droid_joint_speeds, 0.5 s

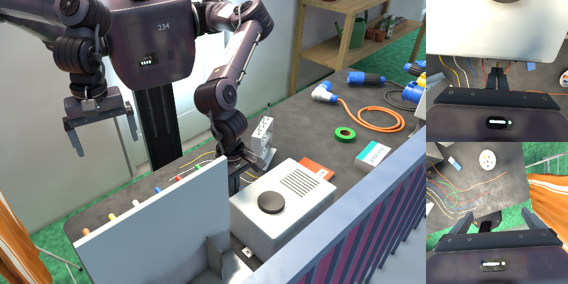R joints 141 32 -128 91 -84 41 137, 509 -222 264, 0 0 -100, 0 -100 0, 110. L joints 104 2 -120 59 -71 25 163, 603 42 66, 4 1 -100, 27 -96 0, 4. Torso joints 663. Base. Camera 1129 -203 705, -73 27 -63, 39 92 -6

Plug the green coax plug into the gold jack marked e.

[0.00, 0.00, 0.00, 0.00, 0.00, 0.00, 0.00, 0.00, -0.02, -0.02, -0.02, -0.07, 0.01, 0.02, -0.04, 1.00, 0.000, 0.000, 0.000, 0.000]
